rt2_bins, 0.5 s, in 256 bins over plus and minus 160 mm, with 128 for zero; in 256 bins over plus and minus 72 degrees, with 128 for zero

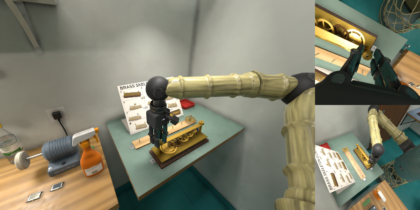R 530 -136 973, 1 -1 -100, -44 90 -1, 30. Base. Camera 138 -25 1350, 86 -24 -46, -27 -96 0

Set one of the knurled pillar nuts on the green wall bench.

0 128 128 128 128 128 102 179 128 128 128
